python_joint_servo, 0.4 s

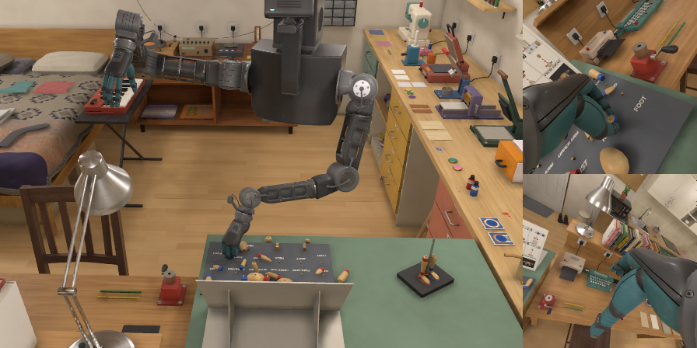R joints 107 79 -67 103 -93 94 -156, 479 -434 610, 0 0 -100, 100 0 0, 96, tips 15 -12 123, 21 106 124, 4 106 125, -13 107 122. L joints 19 0 -60 80 -12 -64 54, 449 -121 23, 0 -3 -100, -98 21 -1, 7, tips 15 -30 124, 16 -59 125, 7 -44 73, -10 -40 65. Torso joints 762. Base. Camera 1705 370 1186, -82 -24 -52, -29 96 0
right.servo_j([1.866, 1.375, -1.162, 1.802, -1.620, 1.649, -2.730])
right.gripper.move(0.096)
right.move_thumb(0.015, -0.012, 0.123)
right.move_index(0.021, 0.106, 0.124)
right.move_middle(0.004, 0.106, 0.125)
right.move_ring(-0.013, 0.107, 0.122)
left.servo_j([0.337, -0.007, -1.055, 1.398, -0.208, -1.125, 0.943])
left.gripper.move(0.007)
left.move_thumb(0.015, -0.030, 0.124)
left.move_index(0.016, -0.059, 0.125)
left.move_middle(0.007, -0.044, 0.073)
left.move_ring(-0.010, -0.040, 0.065)
torso.move(0.762)
base.move(0.000, 0.000, 0.000)

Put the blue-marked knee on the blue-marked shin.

left.servo_j([0.339, -0.003, -1.048, 1.442, -0.198, -1.164, 0.926])
left.gripper.move(0.000)
left.move_thumb(0.016, -0.037, 0.123)
left.move_index(0.016, -0.053, 0.123)
left.move_middle(0.007, -0.044, 0.069)
left.move_ring(-0.010, -0.040, 0.060)
